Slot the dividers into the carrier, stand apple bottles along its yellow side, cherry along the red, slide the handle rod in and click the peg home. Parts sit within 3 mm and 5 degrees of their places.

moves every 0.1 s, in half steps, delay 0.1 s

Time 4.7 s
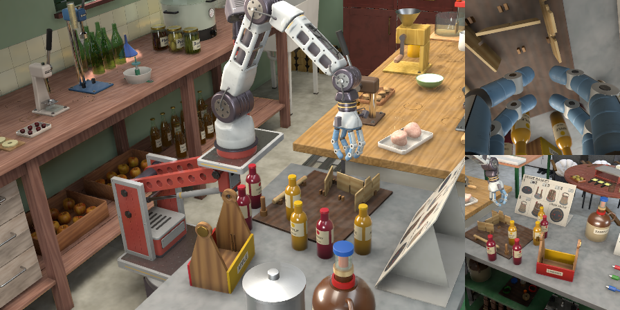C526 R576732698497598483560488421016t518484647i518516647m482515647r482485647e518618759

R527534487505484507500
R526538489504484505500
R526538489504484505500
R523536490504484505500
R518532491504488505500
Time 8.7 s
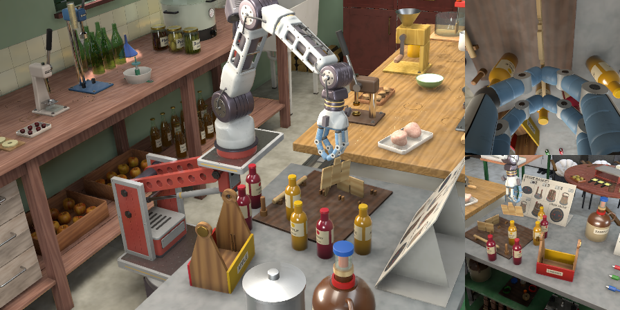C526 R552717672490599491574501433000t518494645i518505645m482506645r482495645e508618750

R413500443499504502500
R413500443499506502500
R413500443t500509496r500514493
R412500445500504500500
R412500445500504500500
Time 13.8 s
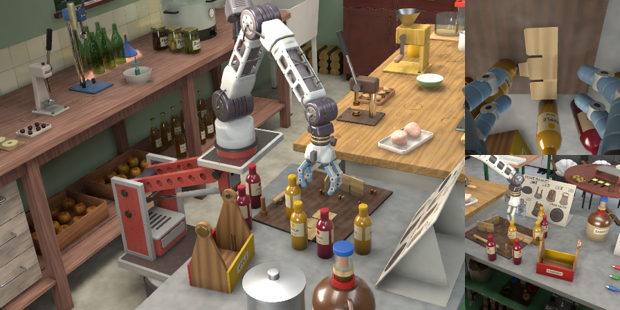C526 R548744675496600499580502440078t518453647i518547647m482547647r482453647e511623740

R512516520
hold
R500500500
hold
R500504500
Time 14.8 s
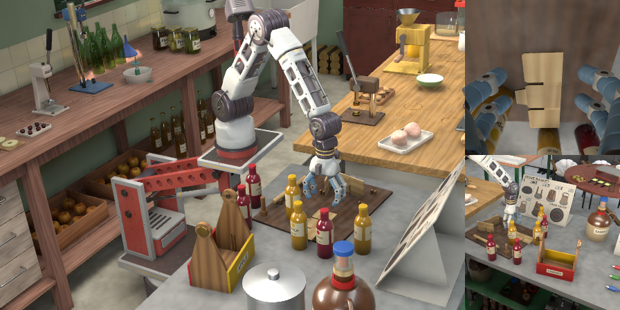C526 R551762680496600499581502441078t518453647i518547647m482547647r482453647e518629734

R500564500t500501500i500499500m500499500r500502500
R500550500t500504500i500496500m500495500r500505500
R500534500r500505500
R500516500t500504500i500496500m500495500r500505500
R499506502t500504500i500495500m500495500r500505500
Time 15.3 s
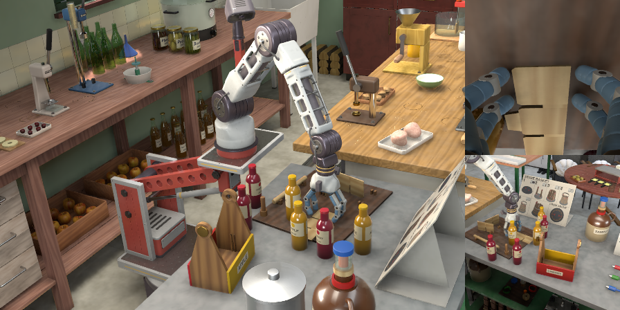C526 R552773680497600498581502441070t518457647i518544646m482542647r482458647e521635729

Rt500504500i500495500
Rm500496500r500504500
R502504501t500504499i500492500m500495499r500506499
R514504498501508503500i500491500m500494499
R529504497501520503500t500503500r500505500
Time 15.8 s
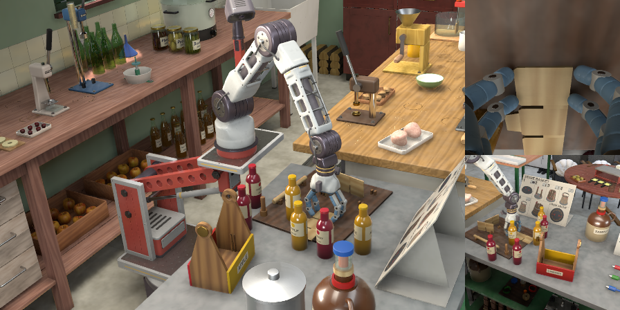C526 R552773679497600498580501440063t518462646i518541646m482538646r482463646e521635729

R539504495502524501500i500497500
R544504494502526501500i500500501m500498500r500503500
R544504494500528500500t500502500i500501501m500499500r500502500
R544504494500528500500
R544504494500526500500i500501500m500500501
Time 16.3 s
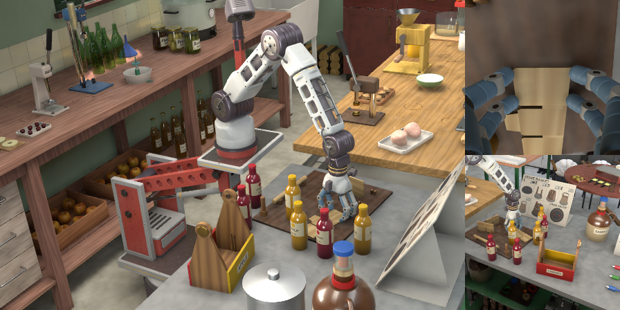C526 R563773678496600499562502422060t518461647i518537646m482536646r482463646e527639728

R543504491500526500500t500501500r500501500
R541504490500528500500
R541504490500528500500i500501501
R539504491500524500500
R531504492500522500500
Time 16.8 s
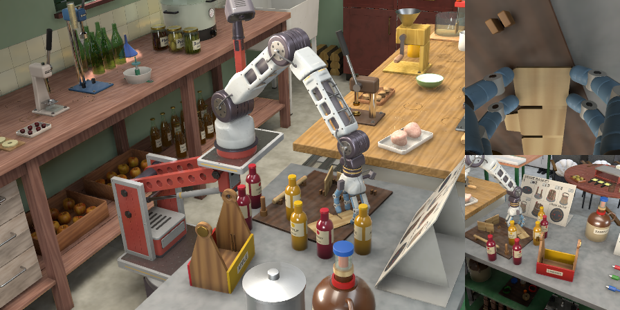C526 R574773675496600500542502409061t518461647i518539646m482537647r482463646e533644727

R520504497r500501500
R509504500500504500500m500501500
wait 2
R500502500
Rt500499500m500499500r500500501
Ri500501500m500500501r500499500
R502496501t500501500i500499500m500499500r500500499
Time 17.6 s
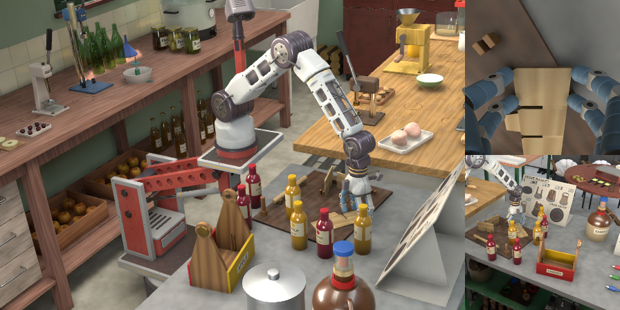C526 R576773675496600500536502407063t518461647i518540647m482537647r482462647e534645727

R502474501t500501500i500499500r500501500
R498446499
R492422494m500502500r500499501
R484418487m500502500r500499500
R472446476501500498500
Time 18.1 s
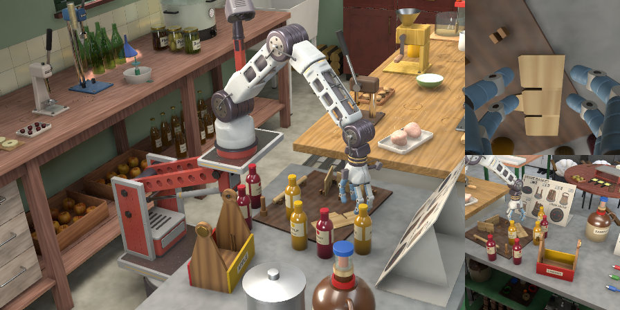C526 R575759673496600500536502407061t518461647i518539647m482538647r482462647e529638731

R464486470502500496500
R482528486
R511552510499500497500
R532550526499500497500
R533530527
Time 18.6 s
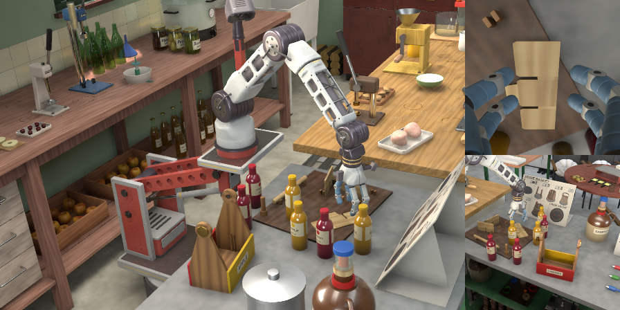C526 R574764672499600501536501407061t518461647i518539647m482538647r482462646e529640729

R522514518
R508506506
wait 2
Rt500498500i500501500m500502500r500498500
Rt500493502i500509502m500509502r500489503
Rt500478503i500518502m500523502r500481503
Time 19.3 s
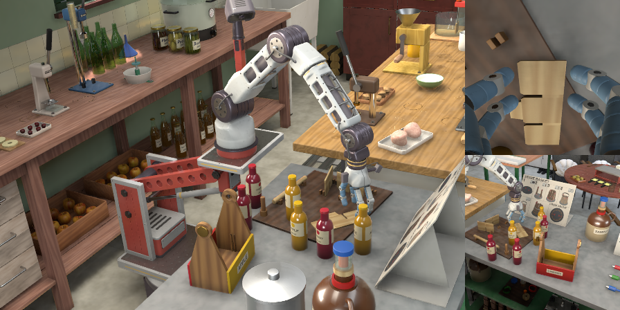C526 R576766675499600501536501407063t518460647i518540647m482539647r482461647e531641729

Rt500470500i500529500m500526500r500471500
Ri500526498m500524498r500475498
Rt500489498r500484497
Rt500495499m500508498
Rt500497499m500503499
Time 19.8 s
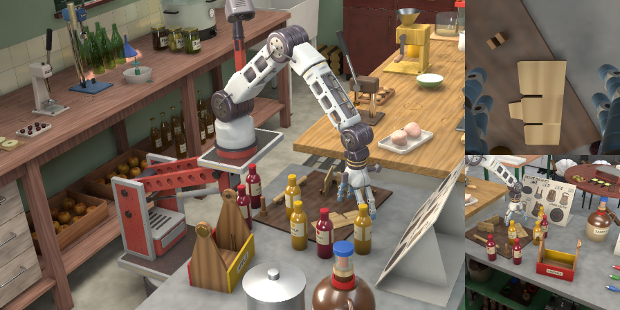C526 R576766675499600501536501407126t518429647i518573647m482572647r482427647e531641729

hold
Rt500498499
R497498501498496499500t500506500i500497500m500496500r500504500
R492492503495486497500t500510500i500493500m500493500r500507500
R487488502492478498500t500512500i500491500m500490500r500509500
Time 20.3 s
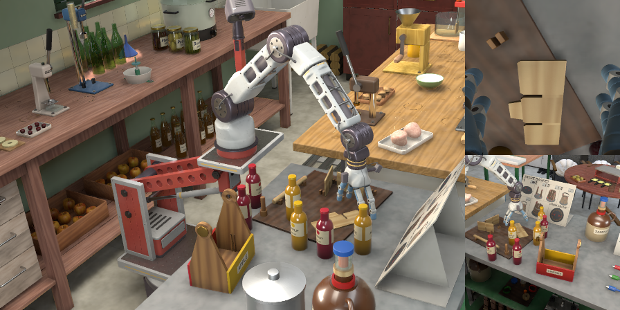C526 R576766675499600500538500408125t518430647i518571647m482571647r482429647e530639730

R487488502490474497500t500509500i500490500m500490500r500510500
R489490503488472498500t500507500i500490499m500490500r500510500
R486488504488472498500t500505500i500490500m500490500r500510500
R487488502488472498500t500504500i500490500m500489500r500511500
R487490502487472500500t500505500i500490500m500489500r500511500
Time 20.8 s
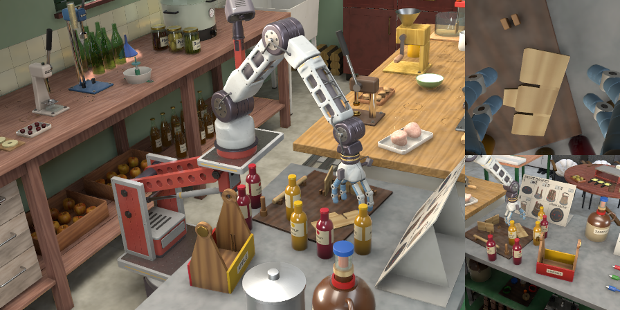C526 R573763675503599490560490421095t518444647i518555647m482555647r482445647e526634735

R489492503486470502500t500506500i500489498m500489497r500511497
R492492503487472502500t500508500i500489494m500489493r500511493
R493494501487472502500t500508500i500489490m500489489r500511489
R495496502486472502500t500508496i500490487m500490487r500510487
R496496503486472502500t500508492i500496493m500497493r500504493
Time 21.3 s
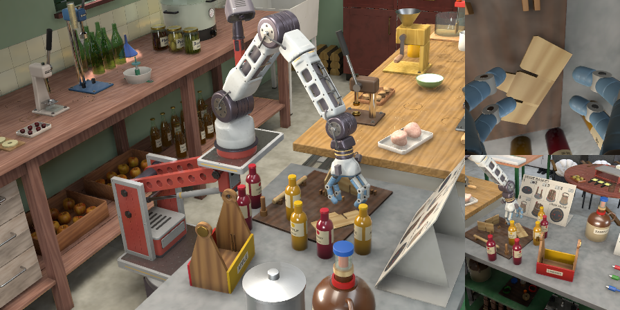C526 R570761675506598479579482442066t518455647i518537639m482536638r482464638e524630739

R496498503487472502500t500508489i500497494m500497495r500503495
R495500502486472504500t500508489i500498497
R493496501484474505500t500503495
R493496501484474505500t500502497
R496496500486474506500t500502497
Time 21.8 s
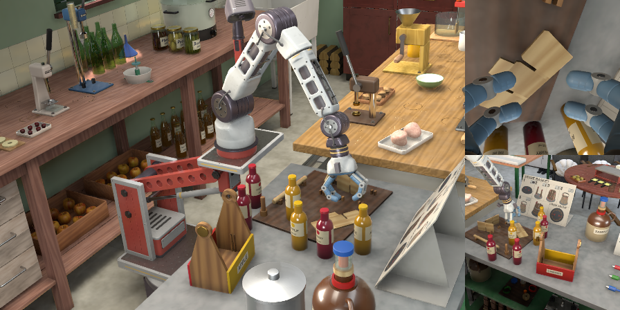C526 R569760676511594468592478467049t518466633i518531631m482531631r482469631e522627742

R496498500486474506500t500502500i500498499m500498500r500502500
R493498501483474507500t500501502i500496499m500496499r500504499
R493496501483474507500t500501499i500501500m500501500r500499500
R493494501485474508500i500501500m500502500r500498500
R493494501484474510500t500501498
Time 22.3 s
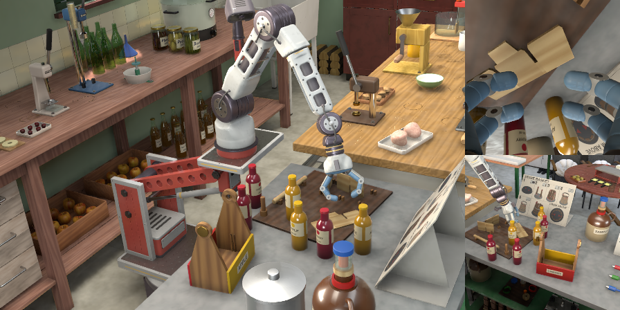C526 R568759675514589458598481493045t518468632i518530630m482530630r482470630e521625744

R491496500484474510500
R490496502483474511500
R488494501481476510500
R487492502481476510500
R484490501484476510500
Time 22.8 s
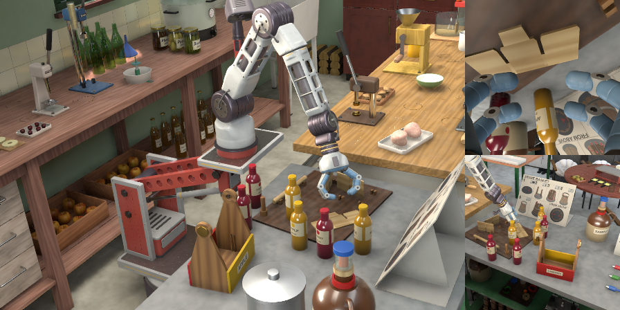C526 R565757675518583448598491519046t518469631i518530630m482531630r482469630e520624746

R479488500485480510500
R474488502489484508500
R478490502493490505500
R489494499496496503500
hold
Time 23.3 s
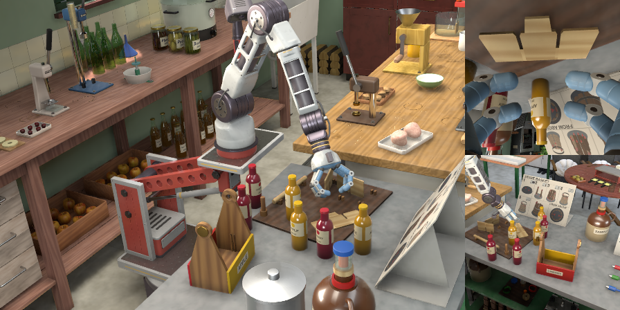C526 R560754676520579442594500534046t518469631i518530630m482531630r482469630e517622747

R498500499
hold
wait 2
R502522501
R501544503
R499558502
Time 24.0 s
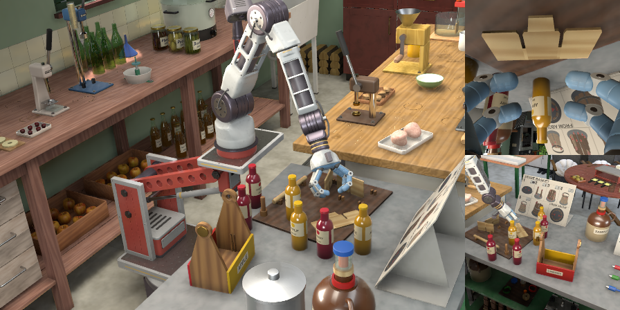C526 R560757676520579442594501534046t518469631i518530630m482531630r482469630e519624745

R498560499
R500560500
R500552500i500499500m500499500r500501500
R500540500t500504499i500495500m500495500r500505500
R500528500t500507499i500492500m500492500r500508500
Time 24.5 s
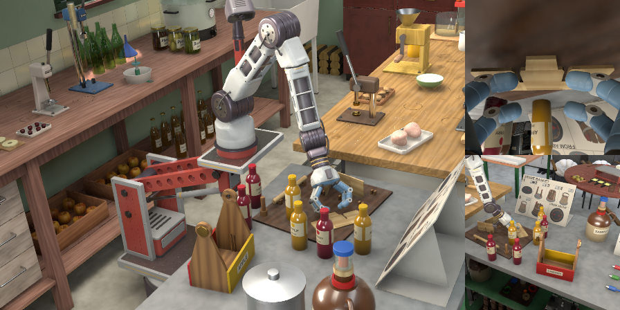C526 R560771676520579442594500534045t518469631i518530630m482531630r482469630e526632737

R499514502t500510500i500489500m500489500r500510500
R499506502t500510500i500496501m500495500r500506500
Rt500507501i500496501m500495500r500505500
Rt500496500i500499500m500499500r500501500
R501504498t500497499i500496499m500497499r500503499
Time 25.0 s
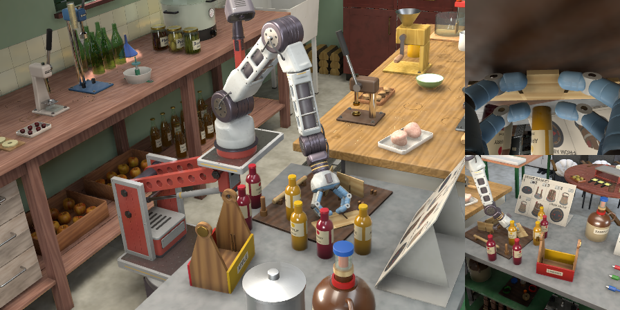C526 R559774676520579442594500534029t518478631i518524630m482520630r482480630e527634735

R500496500t500499498i500492497m500494497r500505497
R500484500t500503499i500491498m500492497r500507497
R500474500t500505499r500506498
R500476500t500504500i500496500m500498501r500502501
R500484500t500503500i500497500m500501502
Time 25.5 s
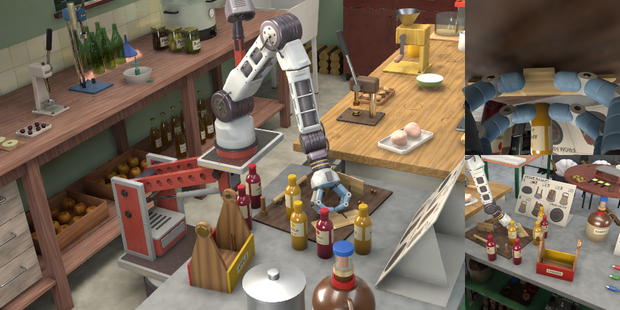C526 R560771676520579442594500534021t518479629i518516628m482513627r482487627e525631738

Rt500502500i500498500m500500501r500501501
Rt500503501i500503502m500505502r500496502
Rt500502501i500503502
Rt500500501i500504501m500505501r500495501
R498498504504502509500t500496501i500506501m500506501r500494501
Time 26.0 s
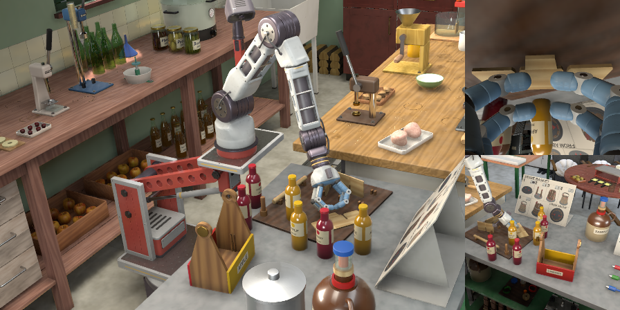C526 R560769676520579442594501534019t518482630i518517630m482517630r482483630e525631738

R496496507510504519500t500492500i500508500m500508500r500492500
R500496509515504519500t500490501i500510500m500510500r500490500
R501498507518502514500t500492501i500508500m500508500r500492500
R498500508519502512500
R496502507518502509500t500498500
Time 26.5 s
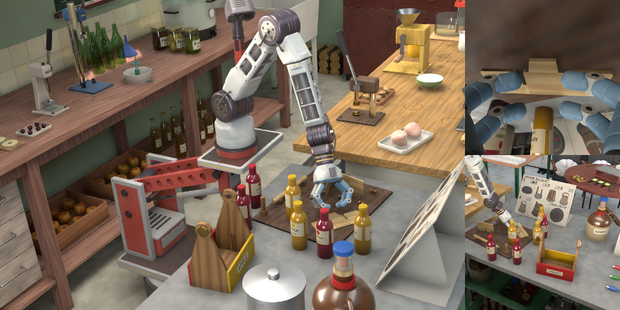C526 R559769678508587451594509532041t518471632i518528631m482528631r482472631e525629740

R499504506517500507500t500500499
R497504505519500508500t500500499r500499500
R497504505520500506500
R496506507520500504500
R496508507522500505500
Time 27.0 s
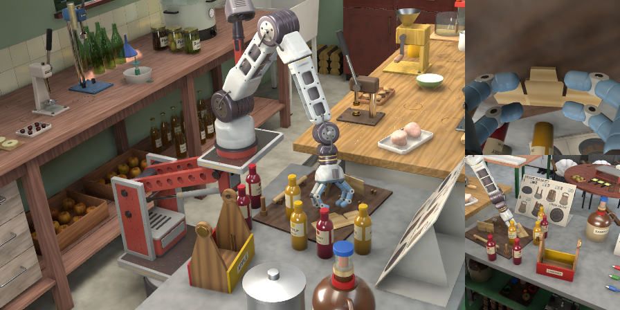C526 R558770680502594467594510533043t518470631i518529631m482529631r482470631e524630739

R496508507527500505500
R496508507530500502500
R495510509531500501500
R497510510530498500500
R498508508525498500500
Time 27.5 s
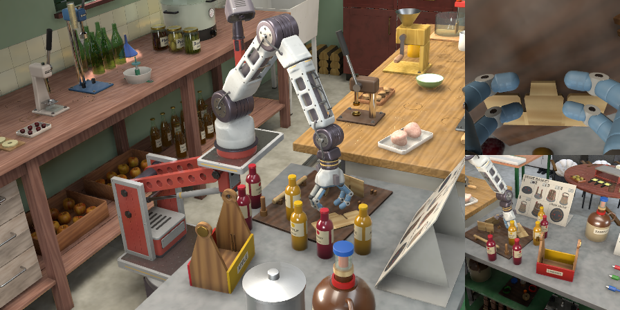C526 R557772682499599489594505534043t518470631i518529631m482529631r482470631e523633734

R500504504515500501500
R500502500
hold
hold
hold
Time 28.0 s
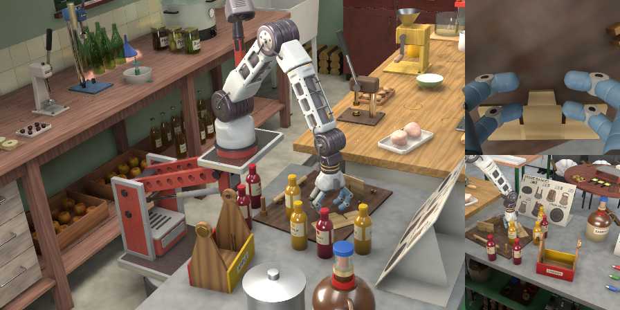C526 R557773684499600501594501535043t518470631i518529631m482529631r482470631e523635730

R498512499
R497522501
R497524501
R500518500
hold
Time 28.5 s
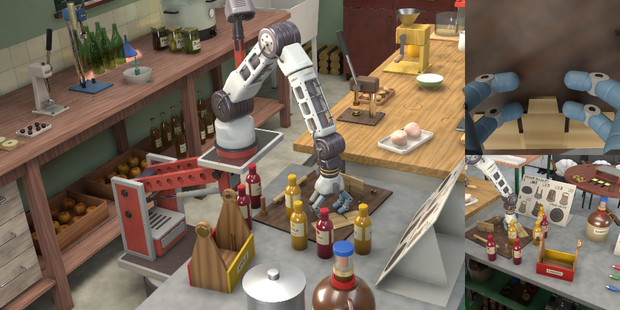C526 R556777684499600501594501535043t518470631i518529630m482529630r482470630e525637728

hold
Rt500503500i500499500m500499500r500502500
Rt500506500i500495500m500495500r500505500
Rt500509500i500492500m500492500r500508500
Rt500510500i500489500m500489500r500510500
Rt500498500i500499500m500499500r500501500
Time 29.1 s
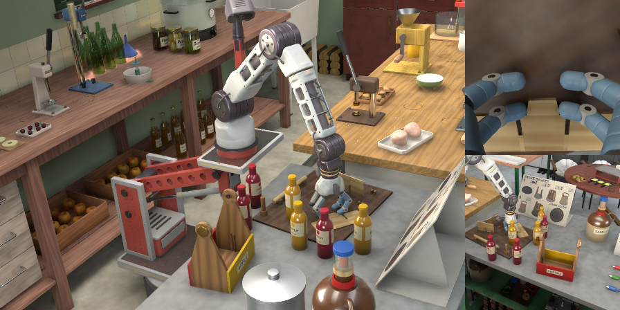C526 R556778684499600501594501535026t518479631i518522630m482523630r482477630e525637728

Rt500497499i500498499m500498499r500503499
Rt500498499m500497498r500503498
Rt500502499i500497499m500495499r500505499
R500502500t500503500i500497499m500495499r500505499
Rt500502499r500506498
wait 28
R500496500506500501500
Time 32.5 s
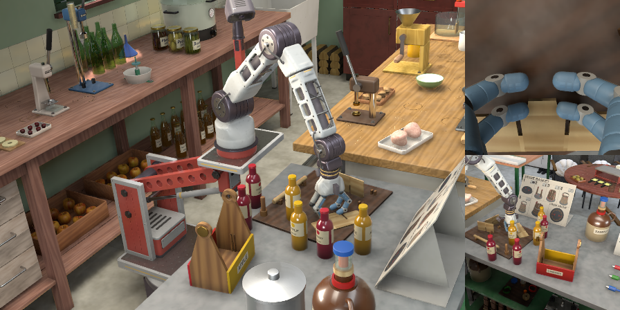C526 R556778684499600501594501535022t518480629i518518629m482522630r482477630e525637728

R500490500512500504500
R502484496517500507500
R502482496520500508500
R503480495523500508500
R502478496523500508500
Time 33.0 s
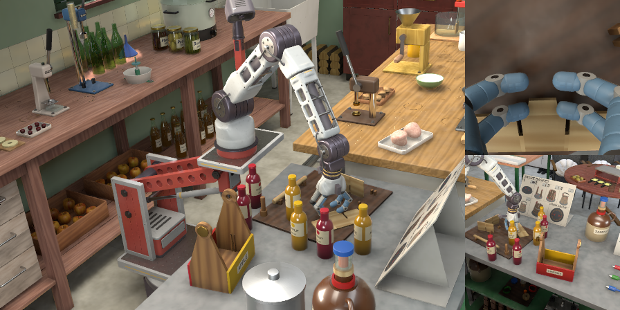C526 R556774684494599514594501535022t518480629i518518629m482523631r482477630e525640725

R499486497515500506500
Rm500494498
R501500498
hold
R500500500
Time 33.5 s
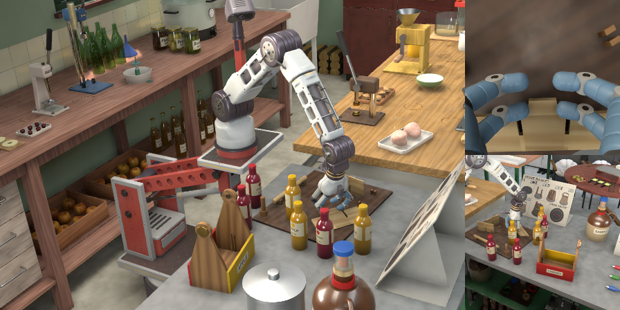C526 R556772683491597523594501535022t518480629i518518629m482523631r482477630e525642723

hold
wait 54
R496496498504494502500
R493492496505486503500
R489490492507478504500
R482490491511474506500
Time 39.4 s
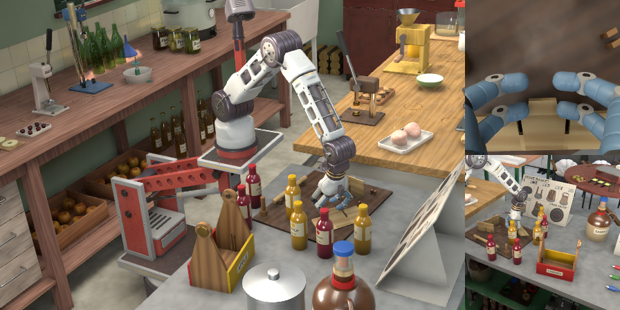C526 R555770683488596525591501541022t518480629i518518629m482523631r482477630e525643723

R480488487514470507500
R479486484515468510500
R482486484514468512500
R482488484514468512500
R484486483513468514500
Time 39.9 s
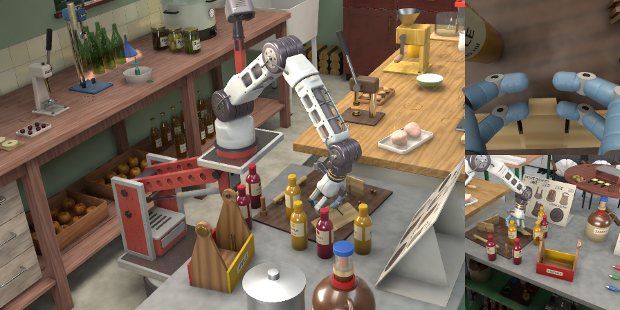C526 R550767679472591532576500565022t518480629i518518629m482523631r482477630e527648719

R487486482513468514500
R491486482510468515500
R491486482510468516500
R496486482511470517500
R497486480511470517500
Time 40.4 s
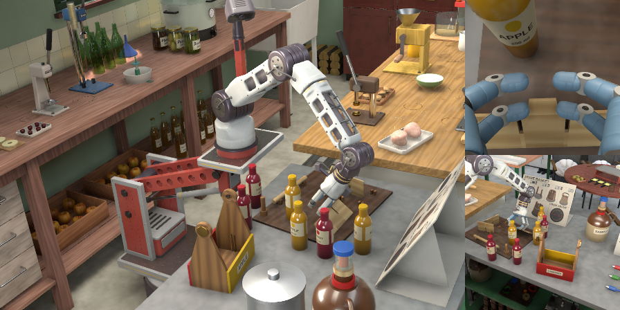C526 R546763674451582530553501585022t518480629i518518629m482523631r482477630e533655717

R499488481509470518500
R499488484506470519500
R504488484505472521500
R506488485507472522500
R507490486505472521500
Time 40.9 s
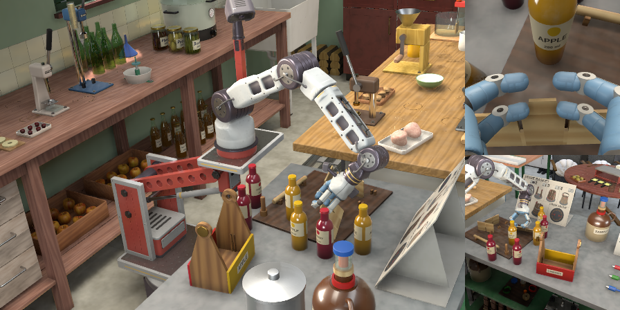C526 R545759669431570520528501596022t518480629i518518629m482523631r482477630e540662717

R507488488504472522500
R510488489504472522500
R512490490501472523500
R513492493500474522500
R514494494499474524500
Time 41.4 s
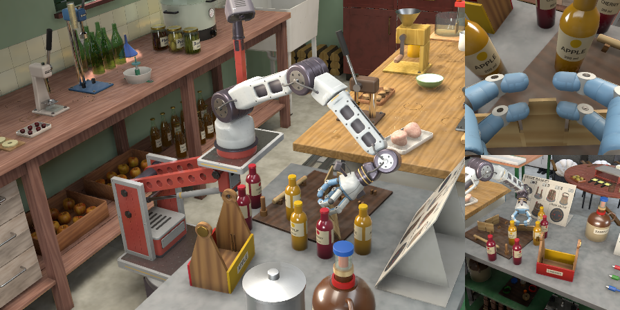C526 R547755665415553502502500600022t518480629i518518629m482523631r482477630e548668721

R515492497499474524500
R514494498497474523500
R516494499495476522500
R515494501494476524500
R516496504493476526500
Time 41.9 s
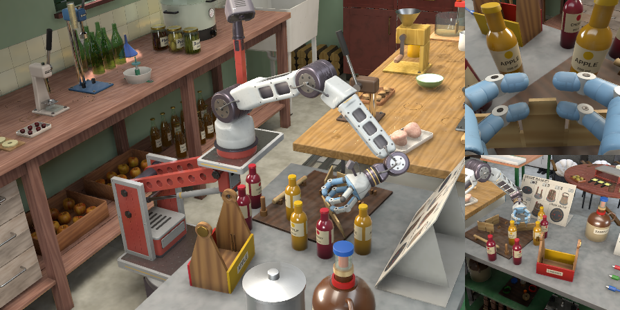C526 R551753664408534480479501598022t518480629i518518629m482523631r482477630e555672725

R517498507493476526500
R519498508492478523500
R516498508491478522500
R515500510491480522500
R512500511492482520500
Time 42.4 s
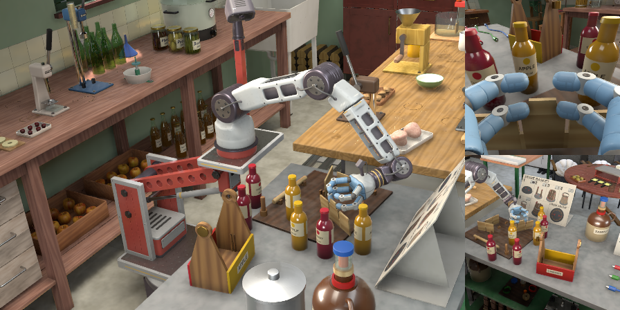C526 R556752665410511458458500591022t518480629i518518629m482522631r482478630e561676730

R509500509492486516500
R508500506493490512500m500496498r500504499
R504502505496494507500
hold
hold
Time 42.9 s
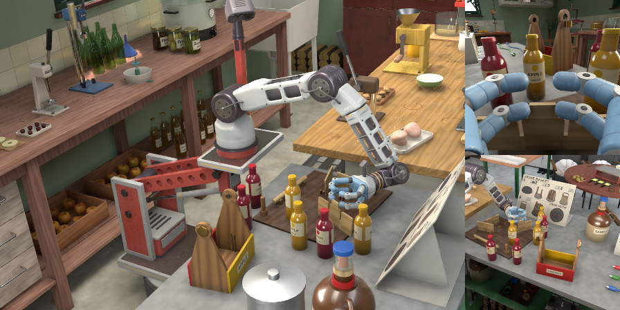C526 R558751666414498449449500586022t518480629i518518629m482521630r482478630e563678732

hold
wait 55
R498500499502500496500
R495500497503500495500
R495500497503500495500
R496500498503500495500
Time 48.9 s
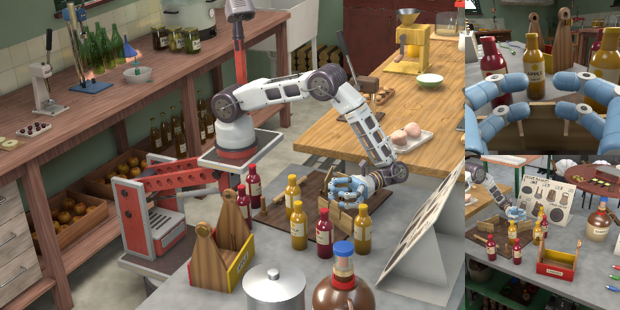C526 R557751666414501449449500586022t518480629i518518629m482521630r482478630e562676732

R498500499
hold
hold
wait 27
R502500501499500502500
R504502502498500504500
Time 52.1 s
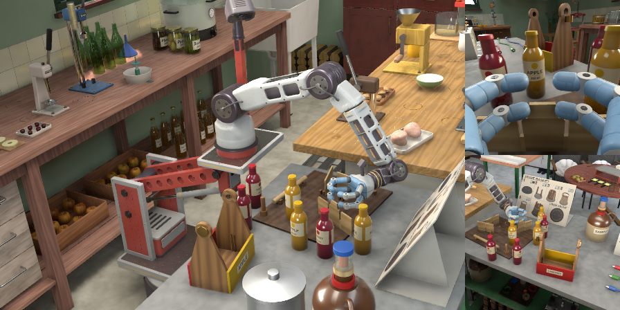C526 R557751666414503449449500586022t518480629i518518629m482521630r482478630e562676732

hold
hold
Rt500498501i500503501m500499499r500501499
Rt500494502i500508502m500505500r500496500
Rt500491502i500511502m500508501r500492501
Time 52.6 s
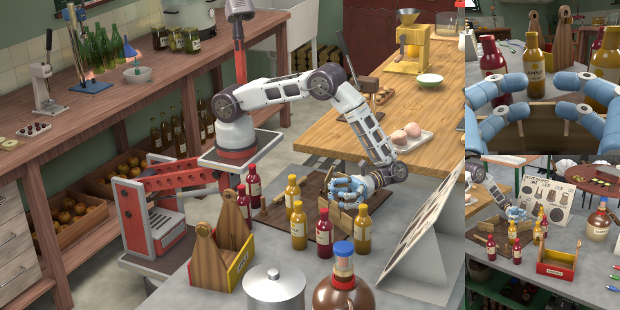C526 R558751666414502449449500586028t518477630i518521630m482522630r482478630e562677732

Ri500509501m500508501r500492501
Rr500495500
hold
hold
hold
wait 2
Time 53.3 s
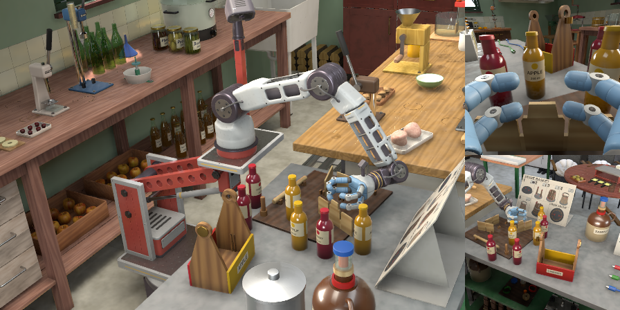C526 R558751666414501449449500586044t518470631i518530631m482530631r482470630e562677732

hold
R504488502
R505474503
R504462505
R505462503
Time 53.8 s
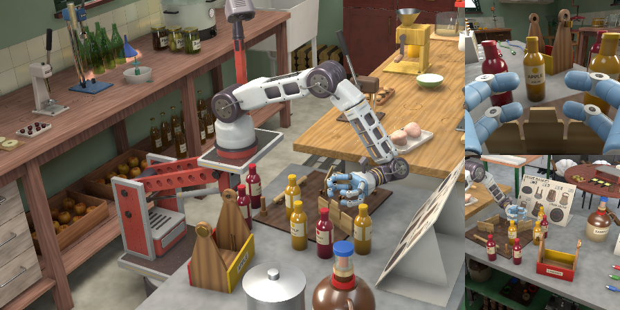C526 R558747667414501449449500586044t518470631i518530631m482530631r482470630e562673734

R504474502
hold
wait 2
Rt500498502i500502502m500502502r500498502
Rt500490509i500511510m500511510r500489510
Rt500475516i500527516m500527516r500473516
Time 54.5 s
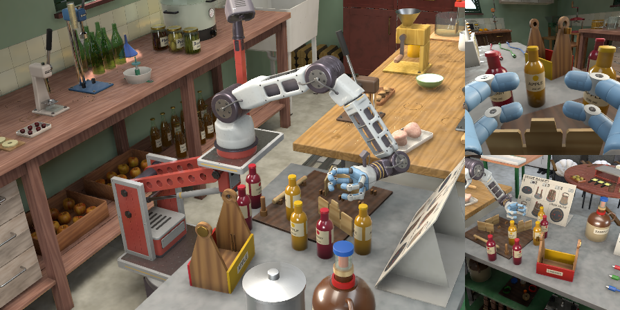C526 R559743667414501449449500586047t518468633i518531632m482531632r482468632e561671734

Rt500466513i500532513m500532513r500468513
Rt500471505i500527506m500527506r500474506
Rt500483500i500518500m500518500r500482500
Rt500492498
hold
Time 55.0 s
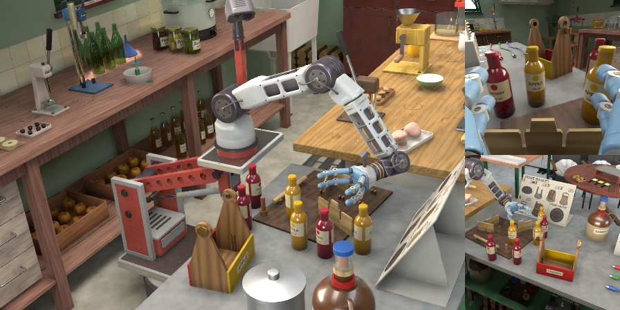C526 R559743667414501449449500586126t518428647i518572647m482572647r482428647e561671734

hold
Rt500499500
R496492503497500496500t500508500i500496500m500497500r500504500
R494480508495500488500t500512500i500493500m500493500r500508500
R490472511495500479500t500512500i500491500m500490500r500510500
